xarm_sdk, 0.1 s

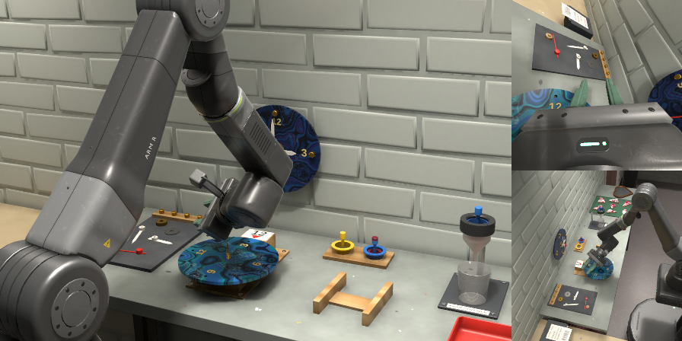R 605 100 100, 50 76 -42, 74 -13 66, 34. Base. Camera -513 -598 649, 84 44 -33, 45 -89 -4
arm.set_servo_cartesian([605.4, 99.8, 99.6, 122.4, -39.0, 125.0])
arm.set_gripper_position(261)
base.move(0.0, 0.0, 0.0)

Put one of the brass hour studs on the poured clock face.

arm.set_servo_cartesian([641.3, 134.1, 100.4, 136.3, -48.3, 107.6])
